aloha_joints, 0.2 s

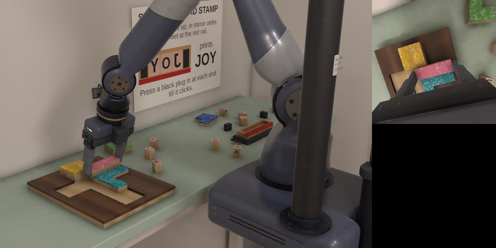R joints -37 36 106 -22 26 -128, 423 228 46, 29 1 -96, 6 -100 1, 82. Torso joints 494. Camera -434 845 496, 66 -68 -32, -72 -70 1
[-0.645, 0.623, 1.849, -0.382, 0.455, -2.236, 0.75, 0.494]

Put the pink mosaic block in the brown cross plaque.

[-0.648, 0.634, 1.851, -0.393, 0.443, -2.221, 0.69, 0.494]
